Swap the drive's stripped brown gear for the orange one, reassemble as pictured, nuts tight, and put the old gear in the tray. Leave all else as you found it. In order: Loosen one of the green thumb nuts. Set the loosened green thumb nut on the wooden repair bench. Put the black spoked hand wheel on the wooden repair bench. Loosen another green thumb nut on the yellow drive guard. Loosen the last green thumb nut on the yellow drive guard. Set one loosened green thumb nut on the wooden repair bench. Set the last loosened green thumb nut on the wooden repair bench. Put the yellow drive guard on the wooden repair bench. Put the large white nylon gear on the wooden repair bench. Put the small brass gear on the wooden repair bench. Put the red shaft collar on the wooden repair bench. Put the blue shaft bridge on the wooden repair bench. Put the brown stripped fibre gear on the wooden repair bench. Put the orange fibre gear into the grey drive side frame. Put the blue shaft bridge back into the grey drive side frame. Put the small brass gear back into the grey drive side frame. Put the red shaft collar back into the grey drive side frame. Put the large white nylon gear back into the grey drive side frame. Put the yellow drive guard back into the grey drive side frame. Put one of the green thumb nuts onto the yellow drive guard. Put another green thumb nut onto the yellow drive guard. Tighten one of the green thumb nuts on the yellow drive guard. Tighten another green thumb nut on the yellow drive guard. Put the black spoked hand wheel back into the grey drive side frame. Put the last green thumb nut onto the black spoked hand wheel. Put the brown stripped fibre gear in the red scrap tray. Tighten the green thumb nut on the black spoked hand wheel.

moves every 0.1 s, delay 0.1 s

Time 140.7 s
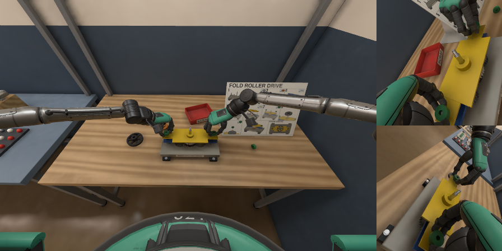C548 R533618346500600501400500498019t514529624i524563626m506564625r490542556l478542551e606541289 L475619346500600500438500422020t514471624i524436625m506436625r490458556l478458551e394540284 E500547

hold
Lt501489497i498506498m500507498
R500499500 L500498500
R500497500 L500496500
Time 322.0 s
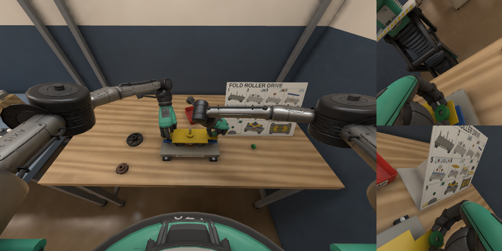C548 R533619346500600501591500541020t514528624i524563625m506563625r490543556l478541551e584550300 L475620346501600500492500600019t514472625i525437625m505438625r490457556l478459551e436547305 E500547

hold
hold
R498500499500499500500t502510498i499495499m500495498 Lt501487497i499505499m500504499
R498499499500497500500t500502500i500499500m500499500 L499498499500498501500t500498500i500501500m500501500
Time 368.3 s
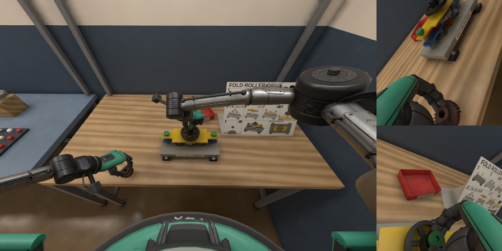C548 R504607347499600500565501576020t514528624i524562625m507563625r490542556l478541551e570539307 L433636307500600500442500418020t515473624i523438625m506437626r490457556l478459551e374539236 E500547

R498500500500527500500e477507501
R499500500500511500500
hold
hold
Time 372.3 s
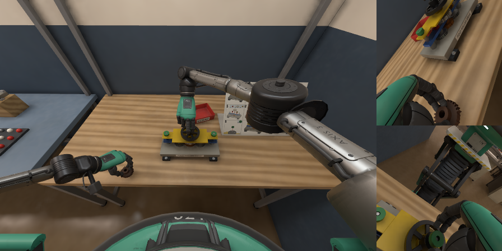C548 R504607347500600500497500400035t515522624i523572626m506572625r490540566l478539559e548545306 L433636307500600500442500418020t515473624i524438625m507437626r490457556l478459551e374539236 E500547

Rt500504500i500495500m500495500
Ri500495500
Rt500504500i500494500m500495500
Rt500504500i500494500m500495500
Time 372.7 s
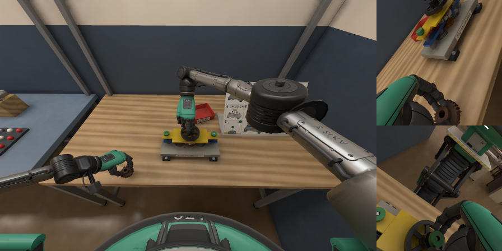C548 R504607347500600500497500400027t515525624i523567626m506568625r490540566l478539559e548545306 L433636307500600500442500418020t515473624i524438625m507437626r490457556l478459551e374539236 E500547

Ri500494500m500495500
Rt500504500i500499500m500495500
Rt500504499i500497499m500498499
Rt501510498i499494498m500496498r500501498l500500498
Rt501513496i499492497m500495497r500500497l501500497
R500500500500501500500t501511497i499494498 Lt502486497
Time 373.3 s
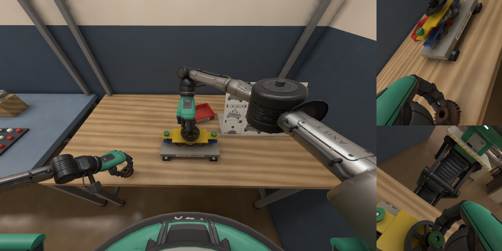C548 R504607347500600500497500400022t515527624i524564626m506565625r490540566l478539559e548545306 L433636308500600500442501418020t515473624i524438625m507437626r490457556l478459551e374539236 E500547

R500500500500516500500t501512497i499492498m500493498r500500497l501501498
R500500500501539500500r500500497l501500498e542501503
R501500500501553500500t501513497m499493498l500500498
R501500500500557501500t501514496i498491497m499493497r500500497l500500498e566501494
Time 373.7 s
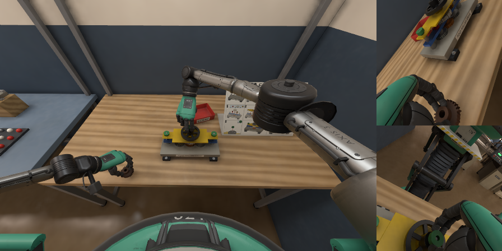C548 R504607347501600500471501404020t515528624i524563626m507564625r490540562l479540556e556545307 L433636308500600500442501418020t515473625i524438625m507437626r490457556l478459551e374539236 E500547

R501501500500558501500t502516495i498490497m499492496l500500498
R500501501500558501500t502517495m500492497r500501497l500501498
R501500501500557501500l500501498e553491482
R501500501501556500500r500501498
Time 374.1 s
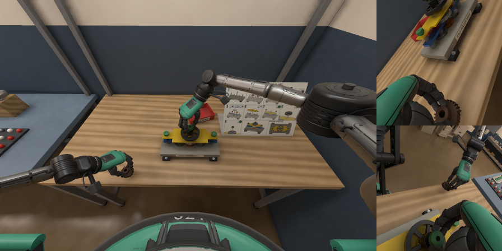C548 R504607347501600500410501456020t515528624i524562625m506564625r490540559l479540553e581545303 L433636308500600500442501418020t515473625i524438625m507437626r490457556l478459551e374539236 E500547

R501501501501550500500r500501498l500501499e529473488
R501501501501540501500
R501500501501534501500
R501500501500532500500r499502499e499469500
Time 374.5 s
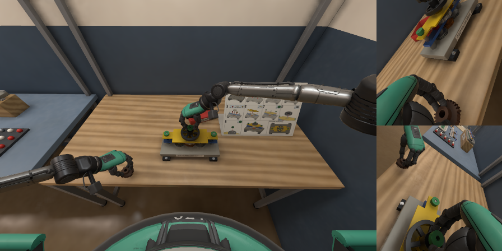C548 R504607347500600500403500525020t515529624i524563626m507564625r490542556l478541551e594536298 L433636308500600501442501418020t515473625i524438625m507437626r490457556l478459551e374539236 E500547

R501500500500532500500
R501500500500532500500
R501501500500532500500
R501501500500537499500e492507505
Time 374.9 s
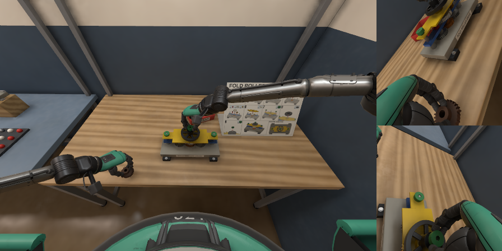C548 R504608346500600500424500565020t515529624i524563626m507564625r490543556l478542551e594527298 L433636308500600500442501418020t515473625i524438625m507437626r490457556l478459551e374539236 E500547

R501500500500547499500
R501500501500555499500e473511514
R501500501501558500500e464509516
R500500500501558499500
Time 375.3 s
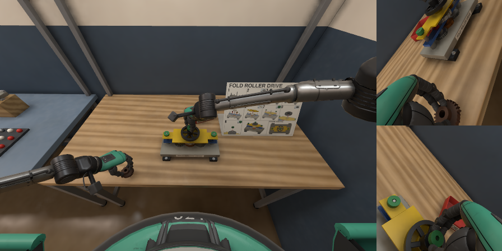C548 R504607347500600499478501598020t515529624i524563626m507564625r490543556l478542551e588531301 L433636308500600500442501418020t515473625i524438625m507437626r490457556l478459551e374539236 E500547

R500500500500557499500e453512514
R501500500500557499500
R501499500500558499500t503517495e453516507
R500499499500547499500
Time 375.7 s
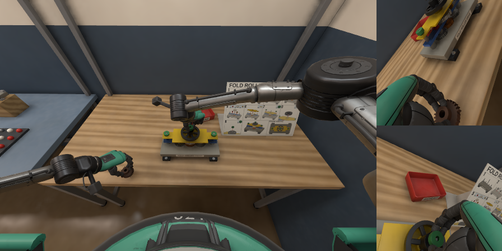C548 R504607347499600500557500582020t515528624i524562626m507563625r490543556l478542551e570536307 L433636307500600500442500418020t515473625i524438625m507437626r490457556l478459551e374539236 E500547

R500499499500525499500
hold
hold
hold
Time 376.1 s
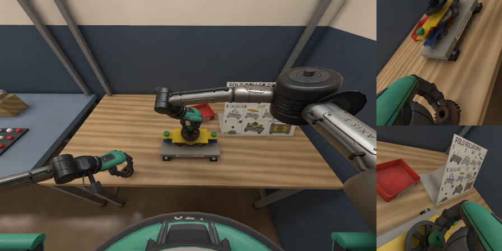C548 R504607346500600500587500550020t516528624i524562626m507563625r490543556l478542551e560540307 L433636307500600500442500418020t515473625i524438625m507437626r490457556l478459551e374539236 E500547

R500499500500499500500t501510498i499495499m500496499
R500499500500498501500t500501500i500499500m500499500
R500496500500496501500t500499500i500501500m500501500
R500494499500493500500t500498500i500501500m500502500
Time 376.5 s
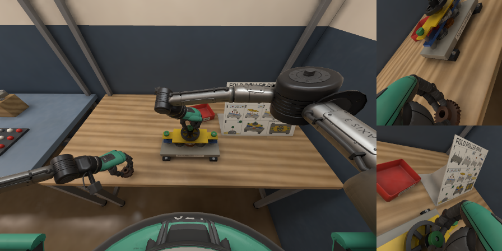C548 R504607347500600500586500551021t516527624i524563626m507564626r490543556l478542551e560539308 L433636307500600500442501418020t515473625i524438625m507437626r490457556l478459551e374539236 E500547

R500492499500488500500i500502499m500502499
R500493499500481500500t500498500i500502500m500502500
R500495500500467500500t500495500i499508500m500506500r500499502l500499502e526486497 Lt500487497
R500498500499454500500t500496500i499507500r500498506l500499503e534484495
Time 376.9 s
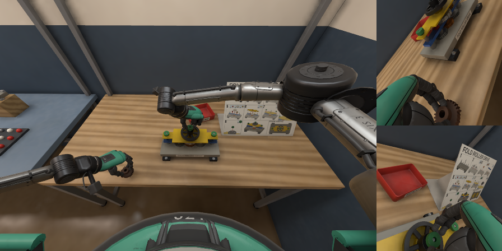C548 R504605346500600500576500565025t516525624i524565626m507566625r490543556l478542551e565537307 L433636307500600500442501418020t515473625i524438625m507437626r490457556l478459551e374539236 E500547

R501499500499448500500r500499504
R502501499500446500500t499499500r501497504l501498505e546489487
R501499500500446501500r500498504l501499504
R501500500500446501500l500500503e540492483
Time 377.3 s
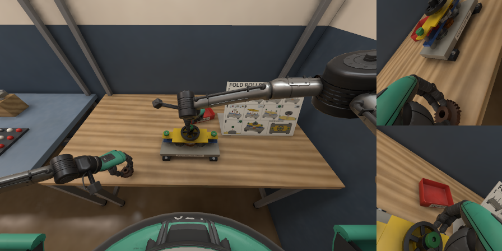C548 R504604346501600500515500599035t516522624i523572626m507572626r490541561l478540555e580531304 L433636307500600500442501418020t515473625i524438625m507437626r490457556l478459551e374539236 E500547

R501501499499447501500r500500502l500500502
R500500499499448501500r500500502e522485488
R501500501500455501500
R501499502500464502500r500501502l501500501
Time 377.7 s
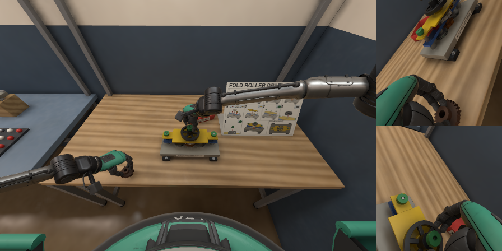C548 R504605346501600499442501581036t515521624i523572626m507572626r490540564l478539559e593527298 L433636308500600500442500418020t515473625i524438625m507437626r490457556l478459551e374539236 E500547

R500499501500468501500
R500499502500468501500
R500500501499466501500e502536501
R500500500499464501500e499547501
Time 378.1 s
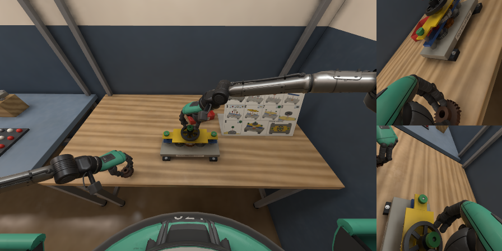C548 R504604346501600501410500543036t515521624i523572626m507572626r490540566l479539560e594527298 L433636308500600500442501418020t515473625i524438625m507437626r490457556l478459551e374539236 E500547

R501501500499460501500
R500501500500453501500
R499500500500448500500
R499500500500446500500
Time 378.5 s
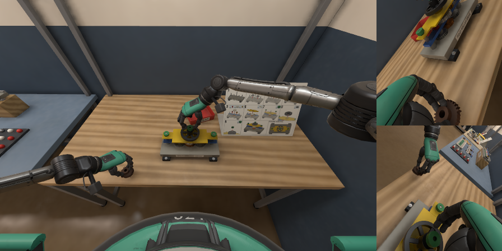C548 R504605347500600500401500486036t515521624i523572626m507572626r490540566l479539560e590543300 L432636308500600500442500418020t515473625i524438625m507437626r490457556l478459551e374539236 E500547

R499499500500445500500e445502517
R499499500500445500500
R500499500501446499500e437492511
R500499500501446499500
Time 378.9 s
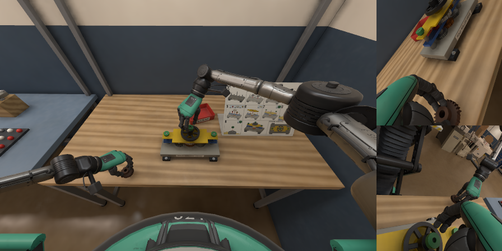C548 R504604346499600500440499420036t515521624i523572626m507572626r490540566l479539560e569545306 L433636307500600500442500418020t515473625i524438625m507437626r490457556l478459551e374539236 E500547

R500502501501456499500
R500509500501475498500
R502510501501491498500
hold
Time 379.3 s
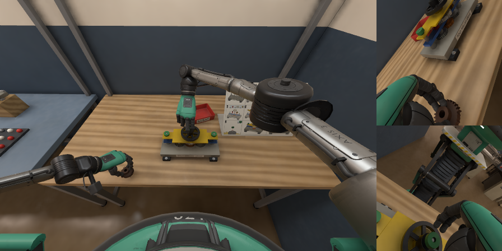C548 R504606346498600499494499400036t515521624i523572626m507572626r490540566l479539560e550545307 L433636308500600500442501418020t515473625i524438625m507437626r490457556l478459551e374539236 E500547

hold
hold
hold
Rt500505500i500495500m500494500
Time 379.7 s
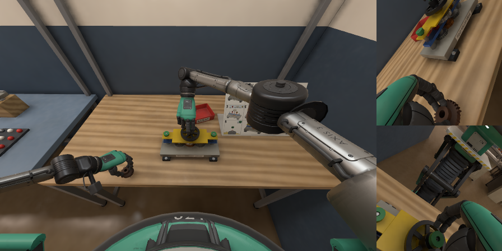C548 R504608346499600500496500400036t515521624i523572626m507572626r490540566l479539560e548545306 L433636308500600500442500418020t515473625i524438625m507437626r490457556l478459551e374539236 E500547

hold
R500500500t500505500i500494500m500494500
Rt500505500i500494500m500494500
Rt500504500i500494500m500494500
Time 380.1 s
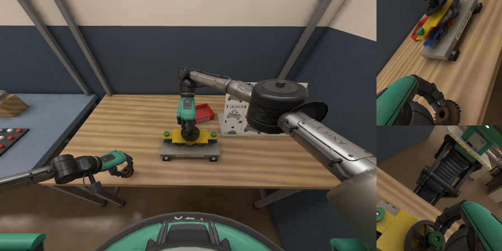C548 R504608347499600500496500400026t515526624i523567626m507566626r490540566l479539560e548545306 L433636308500600500442500418020t515473625i524438625m507437626r490457556l478459551e374539236 E500547

Rt500499500i500494500m500499500
Rt500504499i500498499m500497498
Rt501511497i499496498m499494497r500500498l500500498
Rt501515496i499495498m499493497r500500497
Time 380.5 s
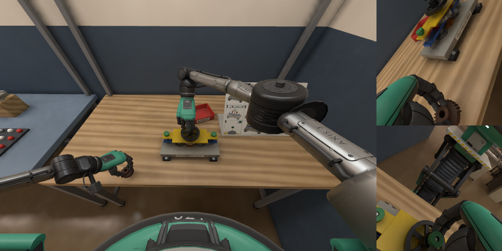C548 R504608347499600500496500400022t515526625i524563626m507564626r490540566l479539560e548545306 L433636308500600500442501418020t515473625i524438625m507437626r490457556l478459551e374539236 E500547

Rl501500497
R500500500500512500500t501512497r500500497
R500500499500534500500i499494498r500500497l501500498e536499503
R500500500500551500500l500500498
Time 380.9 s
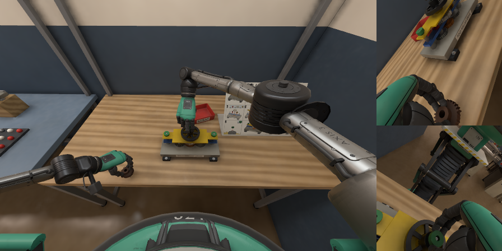C548 R504608347500600500484500401020t515528624i524563625m506563625r490540563l479539557e550545306 L433636308500600500442501418020t515473625i524438625m507437626r490457556l478459551e374539236 E500547

R501500500500556500500t501513497r500500497l500500498
R501501500500557500500t501515496i499493498m500493497l500500498e565501489 Lt501486496i498505499m500508496
R501501500501558500500t502516495i499492498m500492497r500500497l500500498
R501500500501558501500t502517495m500491497l500501498e557491482
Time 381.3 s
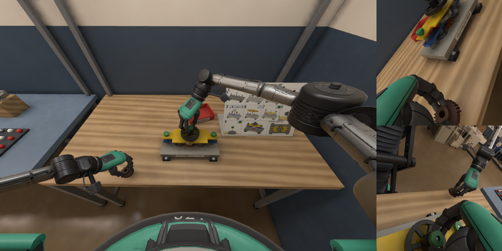C548 R504608347501600500418501443020t514528624i524563625m506563625r490540560l479540554e574546305 L433636308500600500442500418020t515473625i524437625m507438626r490457556l478459551e374539236 E500547

R501500500501556501500r500501498l500501498
R501501500500551501500e532474487
R501501500500542501500
R501500500501535500500r499501499l500501499
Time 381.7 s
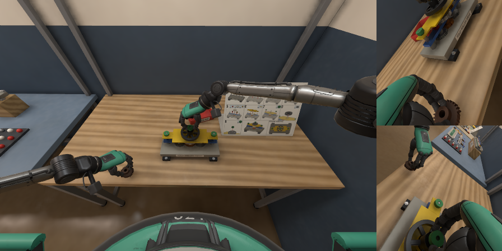C548 R504607347500600500401500516020t514529624i524563625m506564625r491541557l479541552e592539299 L433636308500600500442501418020t515473624i523437626m507437625r490457556l478459551e374538236 E500547

R501500500501531500500e500467499
R501501500500530500500
R501500500500530499500i498491497r500502499
R501500500500530499500
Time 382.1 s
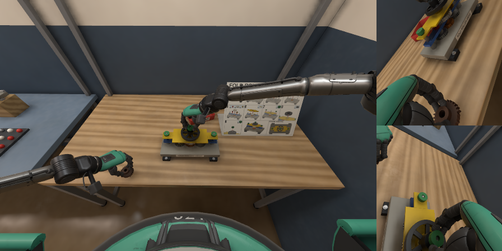C548 R504608346500600500418500558020t514529624i524563625m506564626r490541557l478542551e594527298 L433636308500600500442501418020t515473624i523437626m507437625r490457556l478459551e374539236 E500547

R501501500500532500500
R501501500500541500500e490508506
R501500500500551499500
R500500500501557499500e469510515 Lt499486496m499508497
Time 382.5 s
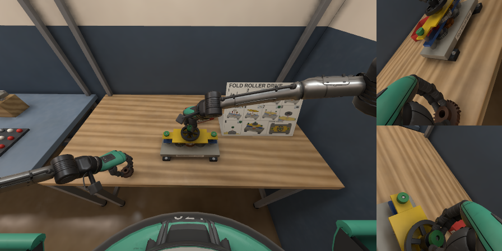C548 R504608347499600499459500591020t515529624i524564625m506564626r490543556l478542551e591528299 L433636308500600500442500418020t515473624i523437626m507437625r490457556l478459551e374539236 E500547

R500500500501558499500
R500500500500558499500e455512515
R500499500500558499500
R500499500500558499500e452514509
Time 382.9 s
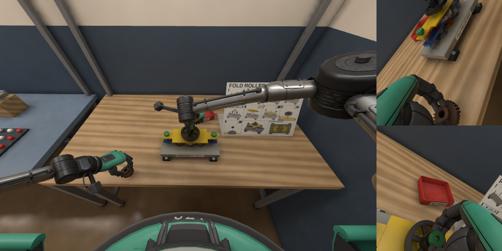C548 R504608347499600500539500592020t515528624i524563625m506563626r490543556l478542551e576532305 L433636308500600500442500418020t514472624i523437625m506437626r490457556l478459551e374539236 E500547

R500499499499555499500
R500499499499537499500
hold
R500499499500503500500t502514496i499493498m500493497
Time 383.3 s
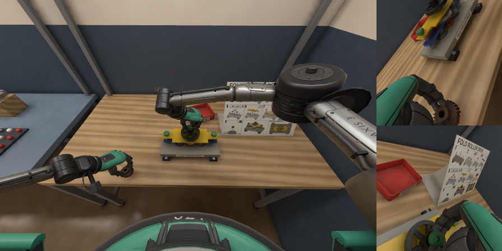C548 R505608346500600500586500551020t514528624i523563625m506563626r490543556l478542551e561538307 L433636307500600500442500418020t514472624i523437625m506437626r490457556l478459551e374539236 E500547

Rt502512497i499494498m500494497
hold
Rm500494498
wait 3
R500499499
hold
hold
R500499499500499500500t501506499i499496499m500496499
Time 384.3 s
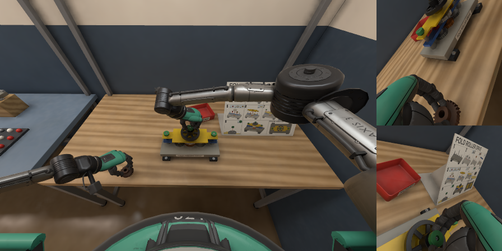C548 R504608346500600500587500550020t515528624i524564625m507564626r490543556l478542551e560538307 L433636307500600500442500418020t514472624i523437625m506437626r490457556l478459551e374539236 E500547

R500498499500498500500t500501500i500499500m500499500
R500496499500496500500t500499500i500501500m500501500
R500493499500493500500t500499500i500502500m500502500
R500491500500488500500t500498500i500502500m500502500
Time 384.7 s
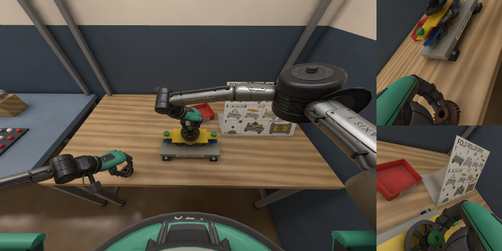C548 R504607346500600500584500554023t515527624i524565626m507565626r490543556l478542551e560538307 L433636307500600500442500418020t514472624i523437625m506437626r490457556l478459551e374539236 E500547

R500492500500481500500t500497500i500502500m500503500
R501495500500467500500t500495500i500505500m500506499r500499502l500499502e526486497
R501498501500455501500i500505500r500499504l500498505e537483494
R501500500500448501500r500499504l500499504
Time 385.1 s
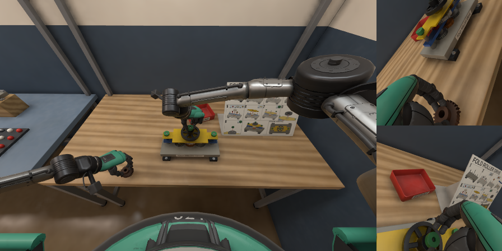C548 R504604346500600500559500581031t515523624i524569626m507570626r490542557l478541552e567534307 L433636308500600500442501418020t514472624i523437625m506437626r490457556l478459551e374539236 E500547

R501501499499446500500r500498506e543489488
R501500499500446500500l501499503
R501500499500446501500r500500503e541492483
R501500500499447501500r500500502l501499503
